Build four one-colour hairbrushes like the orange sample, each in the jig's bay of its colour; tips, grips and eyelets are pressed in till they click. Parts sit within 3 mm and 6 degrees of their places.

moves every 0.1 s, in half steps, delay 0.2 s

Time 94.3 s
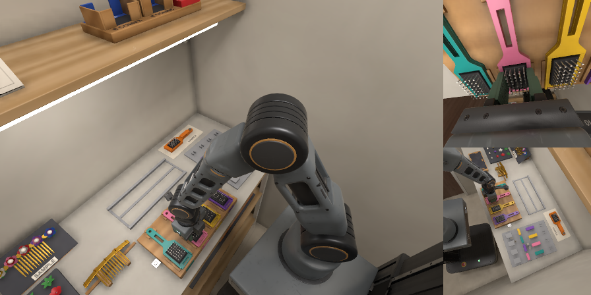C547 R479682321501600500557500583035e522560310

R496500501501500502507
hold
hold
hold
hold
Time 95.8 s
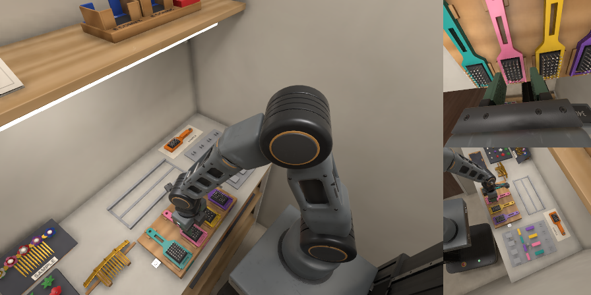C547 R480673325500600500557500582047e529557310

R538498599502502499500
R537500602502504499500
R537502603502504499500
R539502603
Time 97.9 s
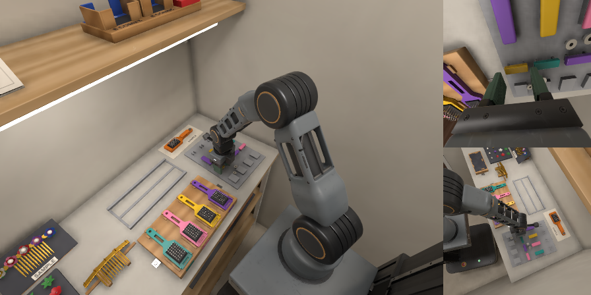C547 R503683387500600500562500579047e534567343

R498516501
R498514501
R500508500
R500506500
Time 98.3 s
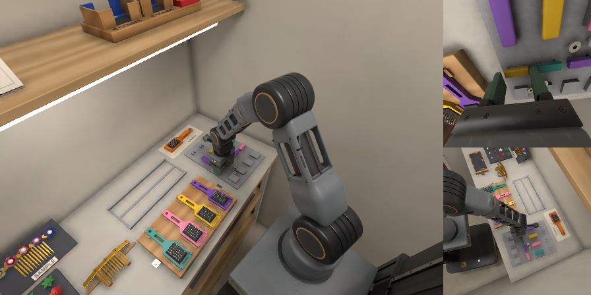C547 R503685387500600500562500579046e533569344

hold
hold
R501504502498500501460
R501504502500500500460
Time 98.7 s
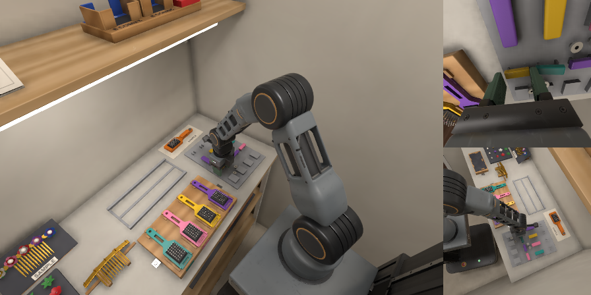C547 R503686387500600500562500579046e533569344

R501504502500500500460
R499504498498500501460
R502504499500502500490
R502504499500500500490
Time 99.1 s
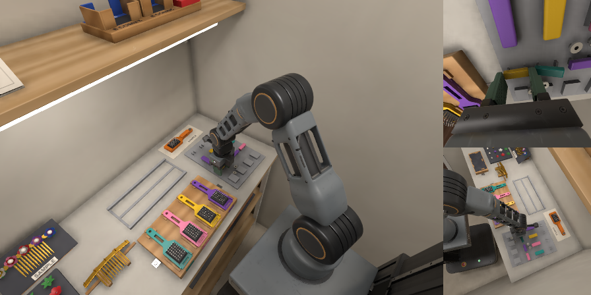C547 R503686388500600500562500579042e533569344

R502502499500500500490
hold
hold
hold
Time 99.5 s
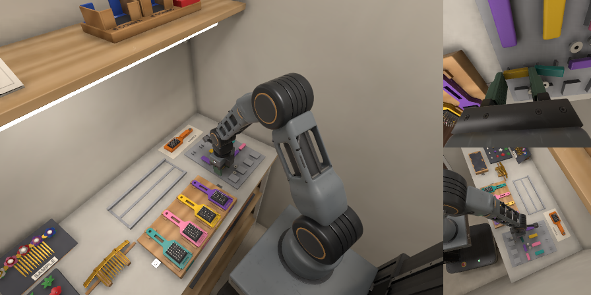C547 R503686387500600501562500578042e533569344

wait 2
R500492500
R499478498
R499454492
R500436483
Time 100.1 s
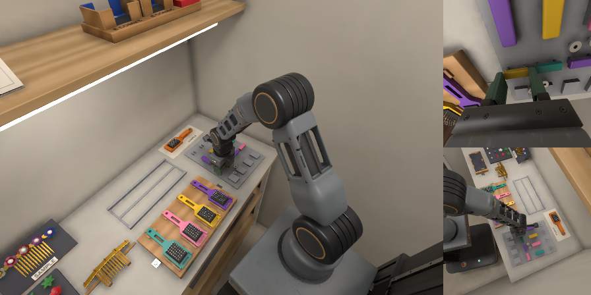C547 R503684388500600501562500578042e533569344

R498444460498498501500
R495464434
R493484411499496498500
R492496396
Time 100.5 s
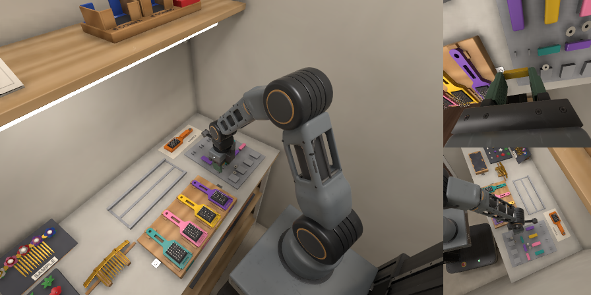C547 R503673381499600500562500579042e537562336

R493500392498496501500
R494500389498496501500
R492500390498496501500
R491502393
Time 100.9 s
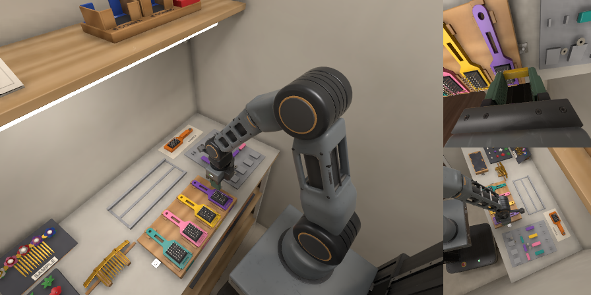C547 R501672359500600500559500581042e539556324

R493504398498496501500
R495508410
R497516437
R496524465
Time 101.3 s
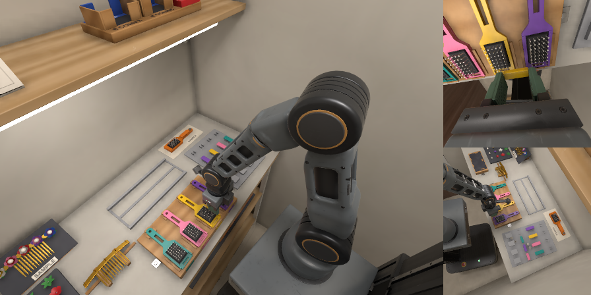C547 R500672337500600500557500582042e541553314

R497528486
R499526496
R500518500
R500510500
